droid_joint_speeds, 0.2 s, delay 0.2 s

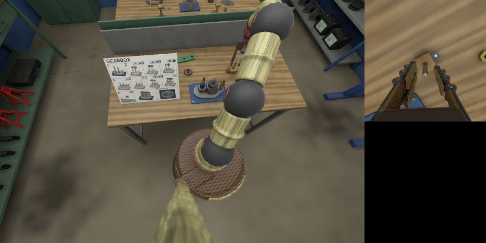R joints 49 36 20 68 0 55 -1, 497 -539 93, 0 -1 -100, -75 -67 0, 38. Torso joints 196. Camera 26 158 842, 32 -17 -93, -47 -88 0

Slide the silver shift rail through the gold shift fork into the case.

[0.00, 0.00, 0.00, 0.00, 0.00, 0.00, 0.00, 1.00, 0.000]
